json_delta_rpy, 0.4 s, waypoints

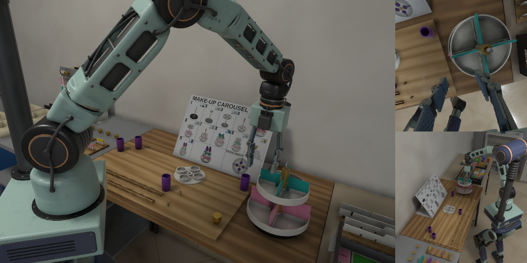R 553 84 224, 1 0 -100, 70 -71 0, 60. Base. Camera 159 -562 639, 25 88 -40, 97 -26 5

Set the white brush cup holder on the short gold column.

{"arm": {"position": {"x": -83.1, "y": 124.8, "z": -63.3}, "rotation": {"roll": -0.2, "pitch": 0.1, "yaw": 0.0}}}
